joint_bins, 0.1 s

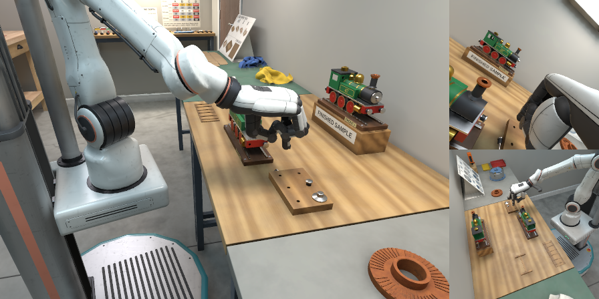R joints 59 -19 140 70 43 -114, 435 -292 943, 39 -11 -92, 88 -25 40, 0, tips 30 62 114, 25 66 176, 9 62 106, -15 57 94, -31 55 85. Torso joints 367. Base. Camera 39 -773 1260, 38 79 -48, 90 -43 1

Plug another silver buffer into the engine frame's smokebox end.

137 135 128 125 151 104 0 128 128 128 128 128 128 128 128 128 128 128 128 128 128 128 128 128 128 128
